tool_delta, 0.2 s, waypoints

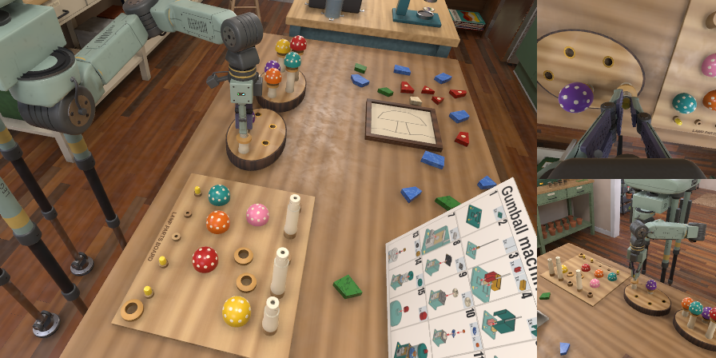R -39 565 754, 1 100 0, -4 0 -100, 11. Base. Camera 689, 3 71 70, 100 -5 0

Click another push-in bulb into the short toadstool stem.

R499499496500499500489 B500500500
